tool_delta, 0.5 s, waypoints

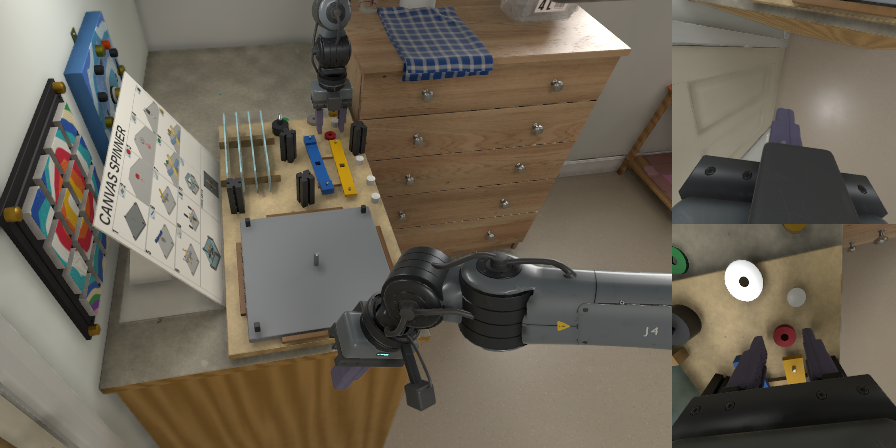R 13 720 981, 0 100 0, 98 0 19, 46. L 31 607 267, -36 93 -8, 91 37 18, 0. Base. Camera 1572, 3 74 67, 100 -4 0

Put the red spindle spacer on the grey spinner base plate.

R499501521 L500500501500500501500 B500500500
